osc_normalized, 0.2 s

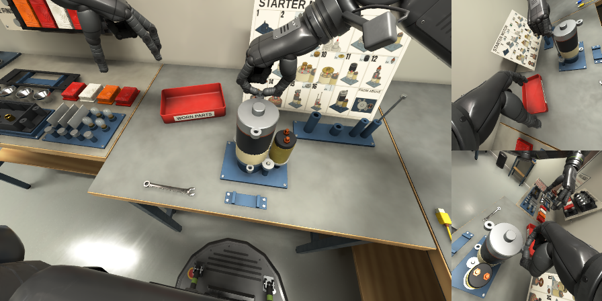R 441 6 1017, -1 11 -99, -4 99 11, 1, tips 18 34 106, 19 57 108, 7 43 69, -9 41 61, -21 40 56. L 458 277 1064, 0 -1 -100, -57 82 -1, 94, tips 15 8 124, 24 -101 125, 6 -102 125, -10 -41 66, -21 -39 59. Base. Camera 140 15 1266, 53 12 -84, 17 -98 -2

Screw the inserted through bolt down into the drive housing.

[0.003, -0.010, 0.000, 0.002, -0.005, -0.562, 1.00, 0.000, 0.008, -0.004, 0.001, -0.006, -0.005, 0.000, 0.000, -0.013, -0.003, 0.003, -0.008, -0.001, 0.005, -0.011, 0.000, 0.000, 0.000, 0.000, 0.000, 0.000, -0.97, 0.000, 0.000, 0.000, 0.000, 0.000, 0.000, 0.000, 0.000, 0.000, 0.000, 0.000, 0.000, 0.000, 0.000, 0.000, 0.000, 0.000, 0.000]
